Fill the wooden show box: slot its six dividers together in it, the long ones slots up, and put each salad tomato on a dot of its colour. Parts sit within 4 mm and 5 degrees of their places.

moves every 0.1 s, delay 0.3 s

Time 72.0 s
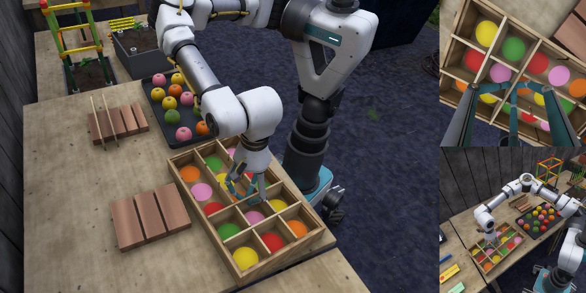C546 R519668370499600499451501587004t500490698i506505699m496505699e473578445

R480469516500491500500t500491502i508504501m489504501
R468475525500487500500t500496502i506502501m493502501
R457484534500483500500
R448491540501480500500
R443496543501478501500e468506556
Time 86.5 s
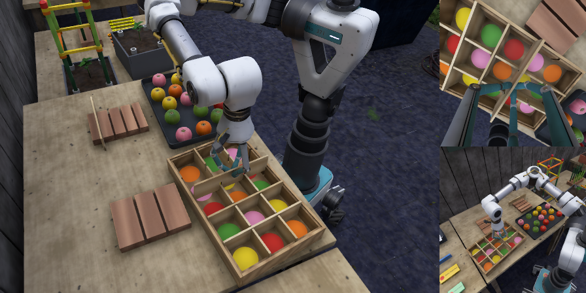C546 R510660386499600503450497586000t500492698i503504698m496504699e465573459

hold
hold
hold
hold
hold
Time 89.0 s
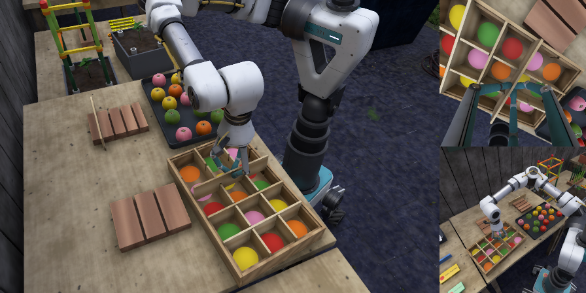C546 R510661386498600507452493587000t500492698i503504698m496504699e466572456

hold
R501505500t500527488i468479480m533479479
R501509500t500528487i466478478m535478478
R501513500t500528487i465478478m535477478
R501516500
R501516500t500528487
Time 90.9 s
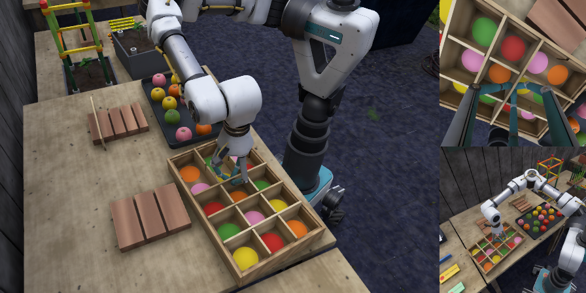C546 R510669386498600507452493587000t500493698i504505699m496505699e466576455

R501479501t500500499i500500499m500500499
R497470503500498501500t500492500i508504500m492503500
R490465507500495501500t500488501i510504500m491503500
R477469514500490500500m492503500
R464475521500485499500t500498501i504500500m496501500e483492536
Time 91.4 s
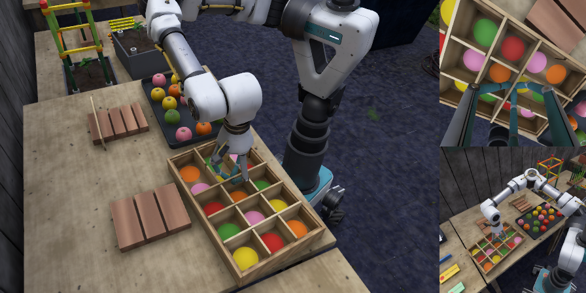C546 R510665386498600507452493587006t500490698i506506699m494507699e466574456

R452484529500481499500t500502501
R443491534499477499500
R439496537499476499500
R436498537499475499500
R436499538500475499500
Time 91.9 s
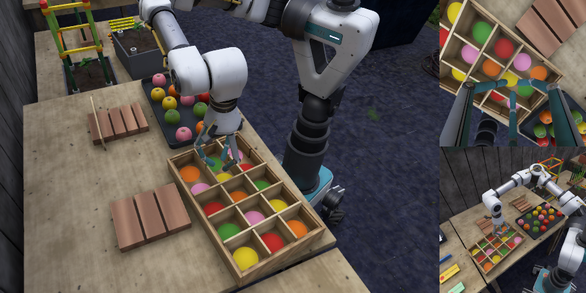C546 R498655393498600506438494578024t500481699i516509699m484510699e460571470

R435499538500475500500e485511556
R436499538500475500500e488512555
R435499538500475500500e491512552
R435498538500474499500e494511549
R436499538500474499500
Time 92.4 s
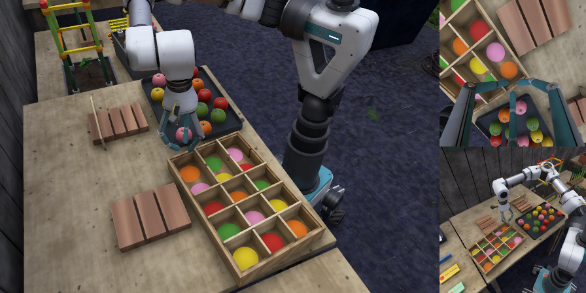C546 R472654407498600504415496553024t500481699i516509699m484509699e452576493

R436499538500474499500
R436500538500475500500
R435499538500475500500
R435498538499475500500
R435498538499474500500
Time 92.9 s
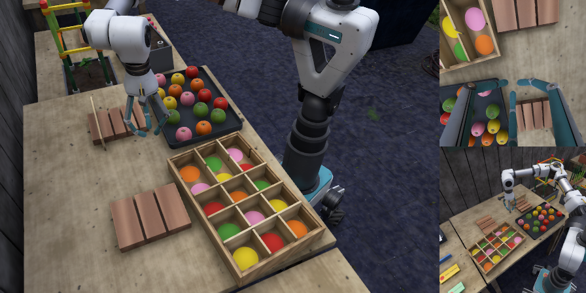C546 R446654422498600502402498521024t500481699i516509699m484509699e451580511

R436498538499474500500
R437500538500474500500e501505515
R439501537500476500500
R446504532500478500500
R456507526500481500500
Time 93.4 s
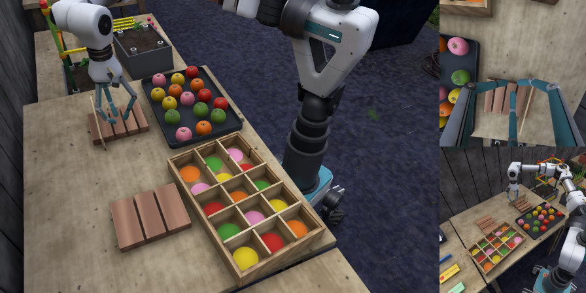C546 R420654437499600500401499487024t500481699i516509699m484509699e451584522

R473512517500487500500
R486513509
R496510503
R500505501
hold
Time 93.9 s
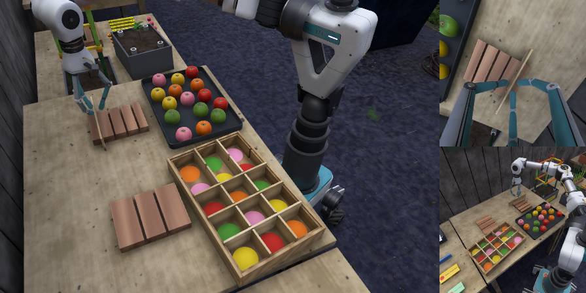C546 R402657448500600500408500462024t500481699i516509699m484509699e451587523

hold
hold
R500504502
R499510503t500505499i495497499m505497499
R498516504t500502500i499499500m501499500
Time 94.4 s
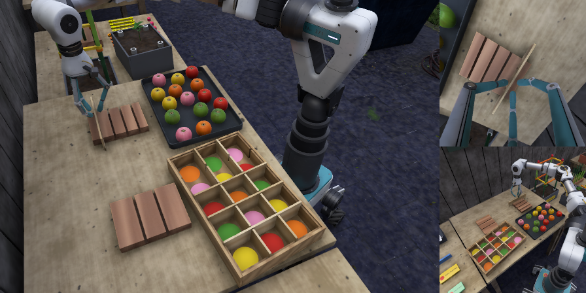C546 R401660449500600500408500461024t500481699i516509699m484509699e451587524

R499518503t500501500i499499500m502499500
R500517502t500505498i494497498m506496498
R501514501t500501500i499500500m501499500
R502509500t500504499i496498499m504497499
Rt500498502i503501502m497502502
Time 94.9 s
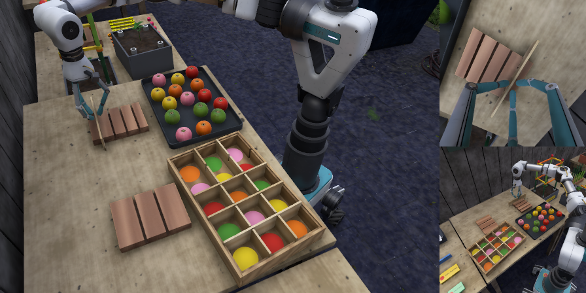C546 R400666450500600500408500461015t500486699i512507698m488507699e451589524

Rt500498501
Rt500500501i500500501m500500501
Rt500505500i496498500m505497500
hold
Rt500505500i496498500m505497500
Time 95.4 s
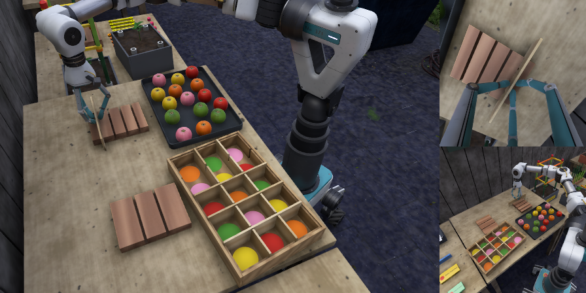C546 R400668450500600500408500461015t500486700i512507700m488507700e451590524

Rt500500499i496497500m505497500
Ri500499500m505496500
R501499500t500506498i497498498m504497498
Rt500511497i492495496m508495495
Rt500512497i488493495m511493494
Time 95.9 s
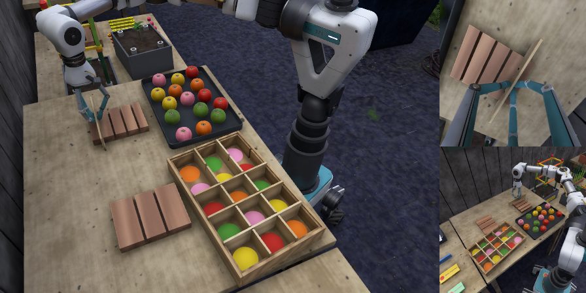C546 R400668450500600500408500461005t500488699i507504700m495504700e451590524

hold
Rm510492495
Rt500511496
hold
hold
R502491500t500516494i483489492m517488491
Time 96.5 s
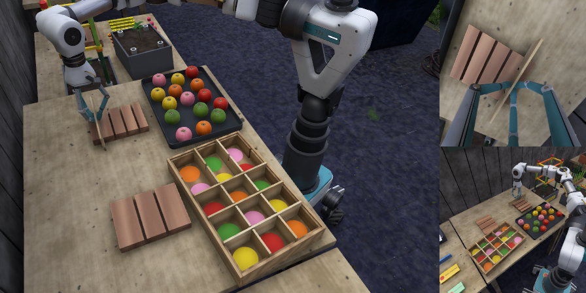C546 R400668450500600500408500461002t500491699i505504699m496504699e451591524

R502483500t500522491i476485487m524484486
R502474500m524483486
R502469500t500522491i476485487
R505461499
R510454496500502500500
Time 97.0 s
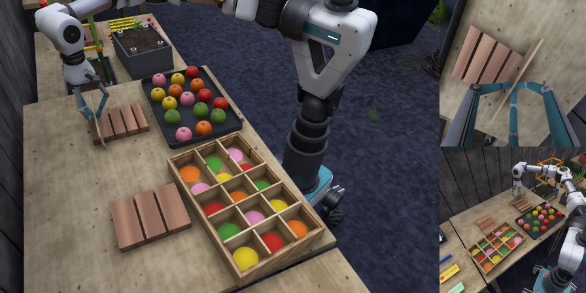C546 R400665450500600500408500461000t500492699i505504698m497504699e451589524

R525458489500508500500e502484498
R540467482500515500500e502486499
R553481476500521500500e502489500
R559490473500525500500
R562495472500526499500
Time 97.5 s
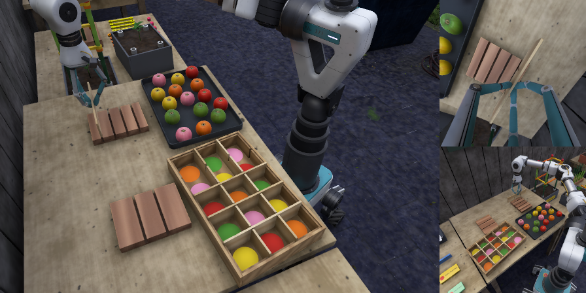C546 R406650447500600500406500467000t500492699i505504698m497504699e452584524

R563498472500526499500
R564498472500526499500
R563499472500526500500
R563498472500526500500e499492483
R563498472500527499500e499492480
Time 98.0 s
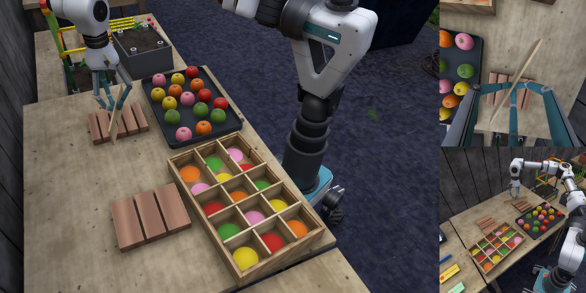C546 R429648436500600500400500500000t500492699i505504698m497504699e452581522

R563498472500527499500e500490477
R564499472500527499500e499491473
R563499472500526500500e500489471
R564499472500526500500
R563499472499526500500
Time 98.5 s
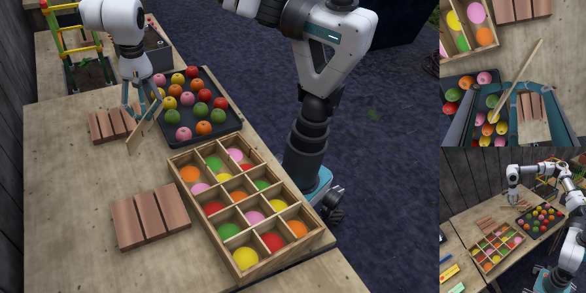C546 R453648425500600500406500535000t500492699i505504698m497504699e451577513

R563499472499526499500
R563499472499527499500e507488460
R562499472500526499500
R559499473500525500500
R554499476500522500500
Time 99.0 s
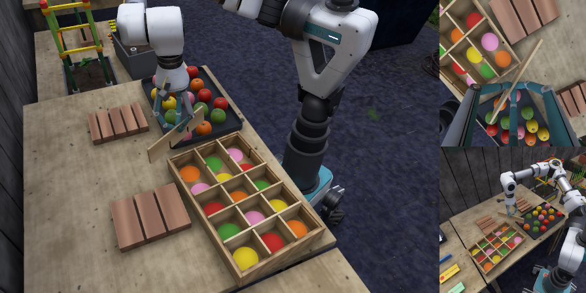C546 R477648413500600500424500565000t500492699i504504698m497504699e453573498

R543500481500518500500
R532501487499513499500
R522503491499509499500
R516504494499506499500
R511506496
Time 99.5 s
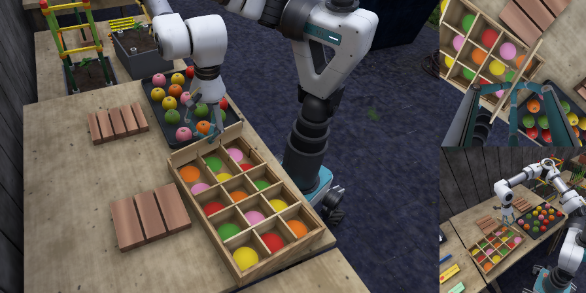C546 R496648404500600501446499584000t500492699i504504698m497504699e457568483

R507508498
R504507499
R502505500
hold
hold
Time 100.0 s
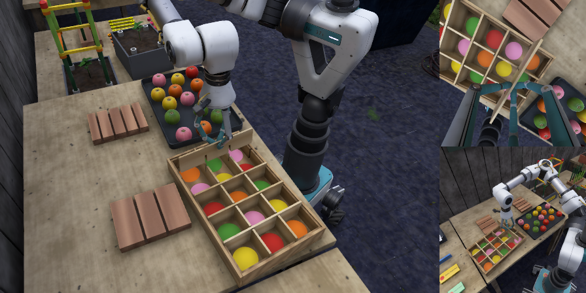C546 R500651402501600500450500587000t500492699i505504698m497504699e457569480

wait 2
R502501500501500501500
R503502500502501501500
R503504500e502498496
R503504500t500522490m523484487
R502505500
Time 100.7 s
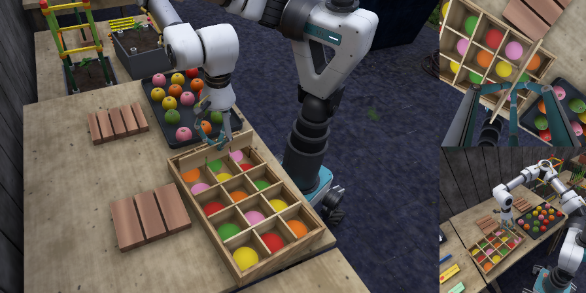C546 R500652402500600500450500587000t500492699i505504698m497504699e457569479

R502506500
R501508500
R501508500
R501509500
R501510500m524483486
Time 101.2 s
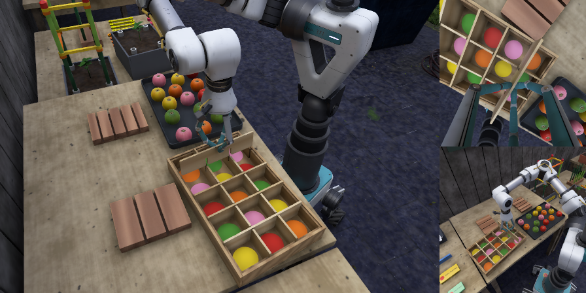C546 R501655402500600501451499587000t500493698i504505698m497505699e458569478

R501511500
R501511500
R501510500
hold
hold
